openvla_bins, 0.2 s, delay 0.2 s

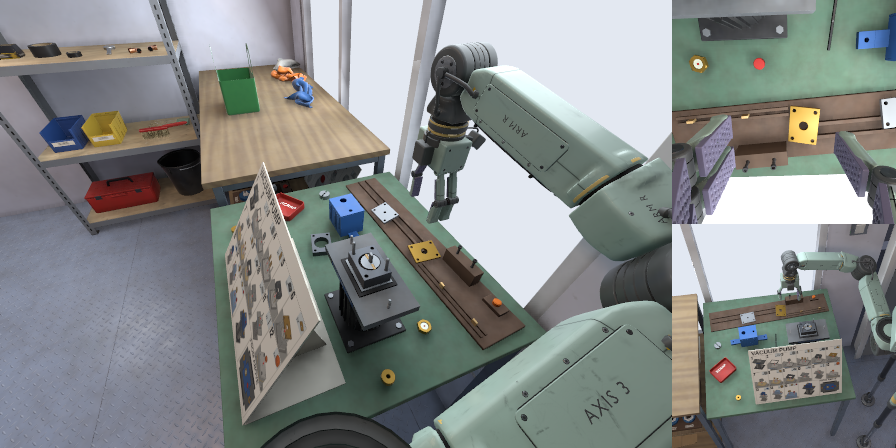R 188 -46 575, 0 74 67, -31 -63 71, 78. Base. Head 0 42. Camera 585, 0 -74 -67

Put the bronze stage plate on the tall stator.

139 145 158 139 128 132 165 128 128 128 128 128
